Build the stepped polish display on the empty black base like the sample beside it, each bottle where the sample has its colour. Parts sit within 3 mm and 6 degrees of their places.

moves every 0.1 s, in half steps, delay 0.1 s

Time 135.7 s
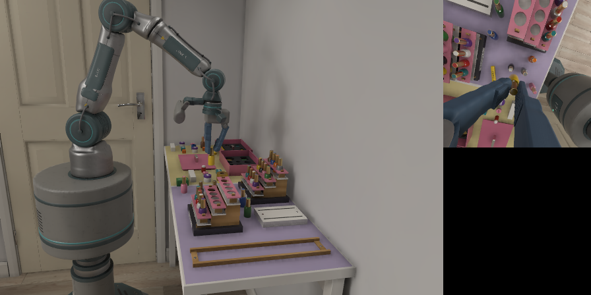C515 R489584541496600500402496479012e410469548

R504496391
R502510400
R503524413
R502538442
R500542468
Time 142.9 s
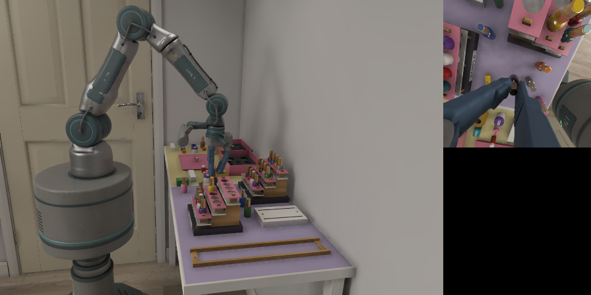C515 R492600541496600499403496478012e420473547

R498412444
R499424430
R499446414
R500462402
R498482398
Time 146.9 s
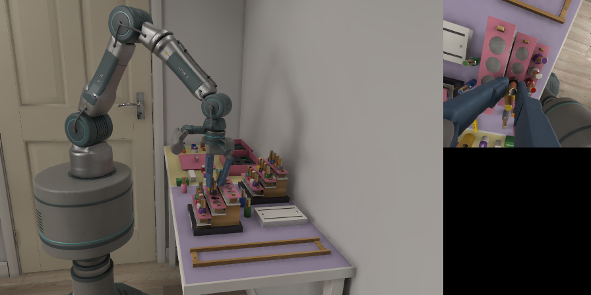C515 R492600502496600499403495478017e425478532

R496462500
R494472502
R489482513
R480486530500500500512
R464490555
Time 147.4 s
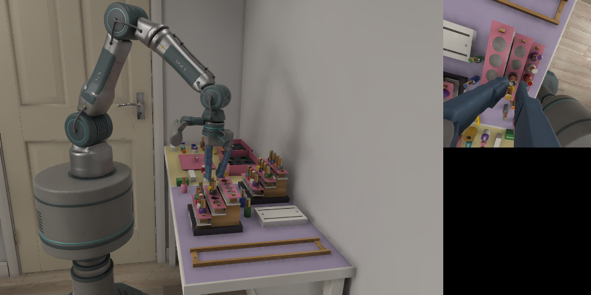C515 R491593504496600499403496478017e421475533

R452492576
R442496587
R441500591
R441504591
R441506591
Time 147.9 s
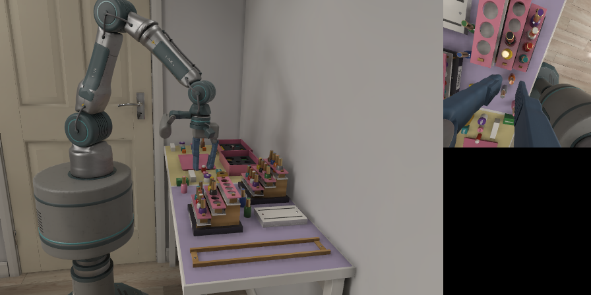C515 R478593524496600498403496478029e410470542

R443512591
R443520589
R448532580
R455540568
R468546549
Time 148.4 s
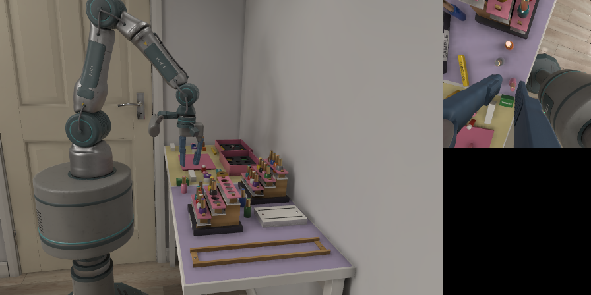C515 R464600547496600498403496478029e401467550

R480544530
R491534513
R496520504
R496510502
hold
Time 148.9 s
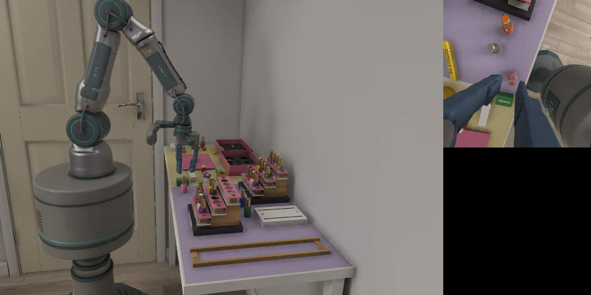C515 R461608551495600499403495478029e406468551

R498498500
hold
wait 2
R498512500
R498528500500502500500
R500536502
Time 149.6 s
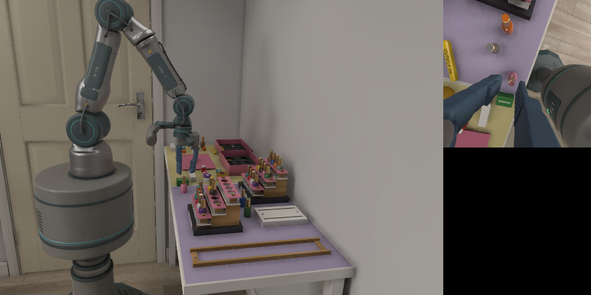C515 R461609551496600499403496478029e407468551

R502530502
R502520502
R502512500
hold
hold
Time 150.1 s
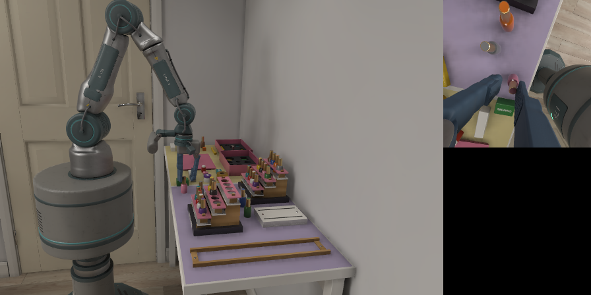C515 R462616551495600499402495479029e414471552

hold
R498498502500500498470
hold
hold
hold
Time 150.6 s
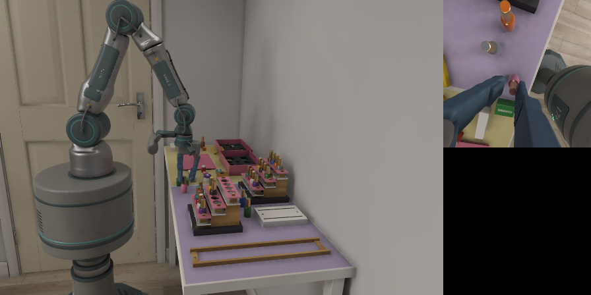C515 R462616551496600499402496479013e415471552

hold
hold
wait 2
R498472498
R500442496
R503412488
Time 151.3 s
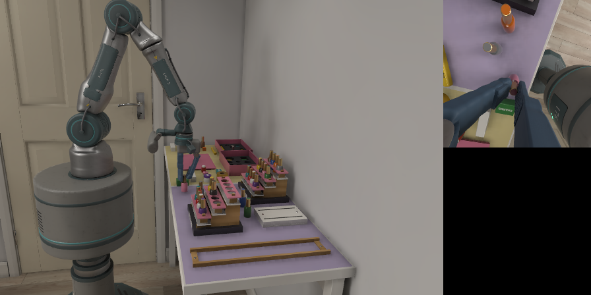C515 R463613551496600499402496479013e413470552

R510398475
R521396458
R530406442
R538422425
R547438412
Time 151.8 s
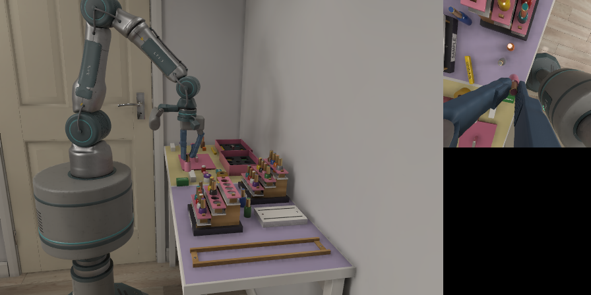C515 R468589541496600500402496479013e396466550

R551454404
R554468400
R554482398498500500500
R556490395
R554496396
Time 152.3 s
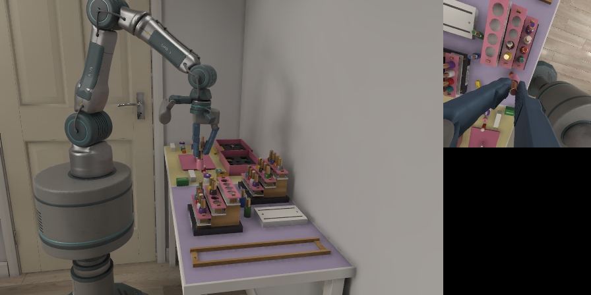C515 R481580517495600500402496479013e404468543

R552500400
R544514414
R533528435
R519546464
R507554485
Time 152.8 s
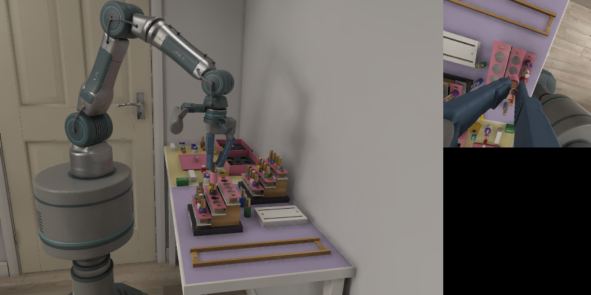C515 R493584495496600500402496479013e418474532

R500546498
R498528500
R496510502
hold
hold
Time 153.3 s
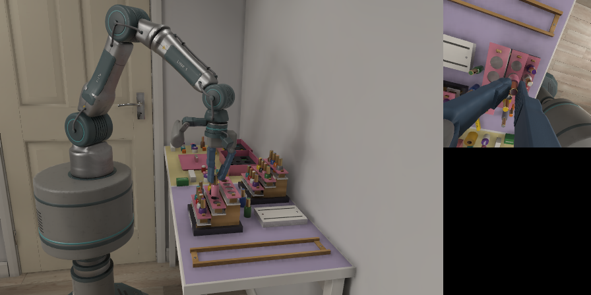C515 R493592494496600499402496479013e423477530

hold
R498502500
R498506502502498500500
R498512502
R498514500500500500500
R498526500
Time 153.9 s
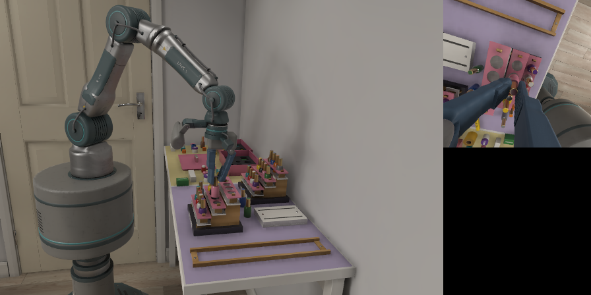C515 R494594495496600500403496478013e424478529

R498534500
R498526500
R496510500
hold
hold
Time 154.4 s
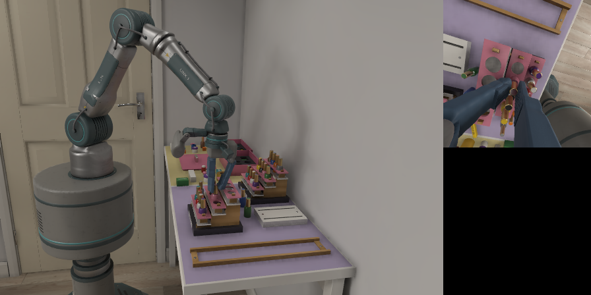C515 R494600494496600500402496478013e426480528

hold
R498498500500500500510
R498498500500500500504
hold
hold
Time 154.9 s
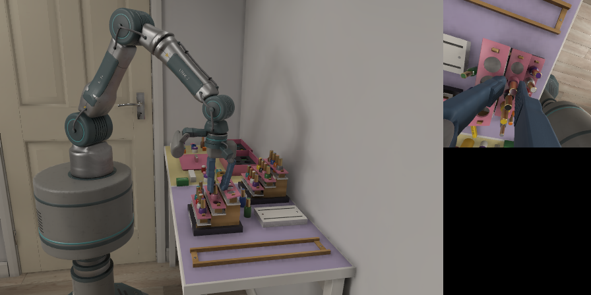C515 R494600494496600500402496478022e427480528

hold
hold
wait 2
R496480500
R494466500
R496464500
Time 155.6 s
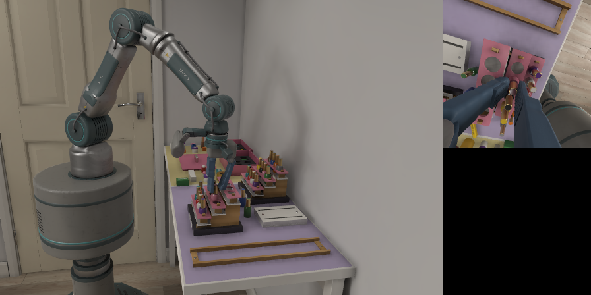C515 R494599494495600500403496478017e426479528

R498472502
R508474505
R523472512500500500507
R548480524
R571494535
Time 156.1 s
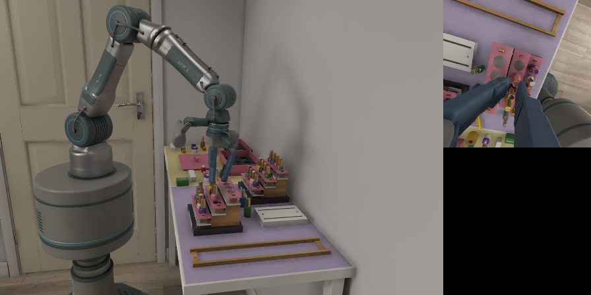C515 R495592496496600500402496478017e424478530

R585510542
R585522542
R571540535500500498500
R550554526
R527558516
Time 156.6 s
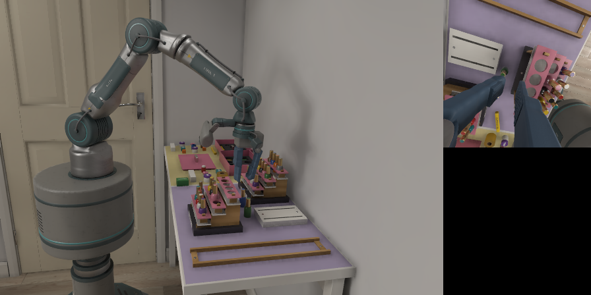C515 R516596505495600499403495478024e438487531

R513550507
R500534502
R498520500
R496508500
hold
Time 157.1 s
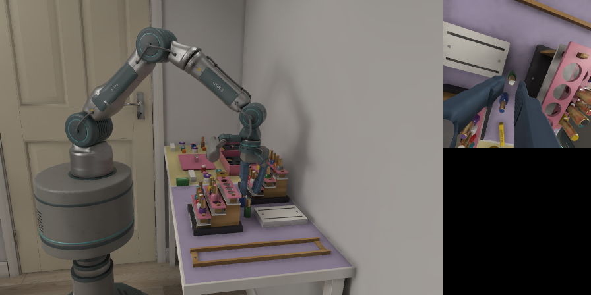C515 R520607507495600499402495478024e445492531

hold
R498496500
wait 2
R498512500
R500526500
R500534500
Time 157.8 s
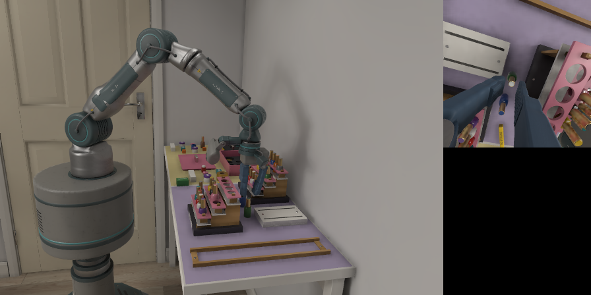C515 R520611507496600499402496478024e446494530

R502530500
R502520502
R502512502
hold
hold
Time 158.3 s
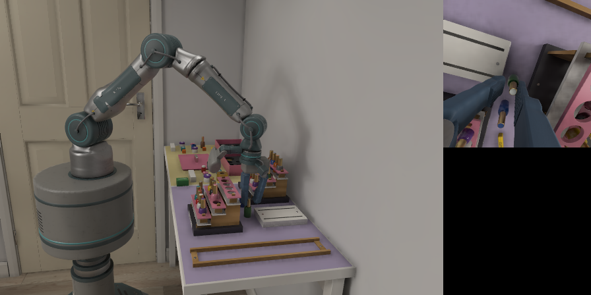C515 R521616507496600499402496478024e449496530

R498496500500500500476
hold
hold
hold
hold
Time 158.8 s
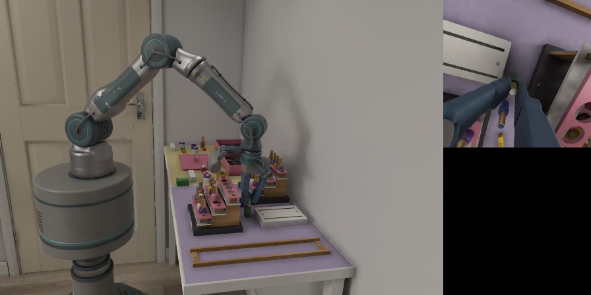C515 R521616507495600499402495478012e449497530

hold
R496474500
R496446500
R494416498
R490402495
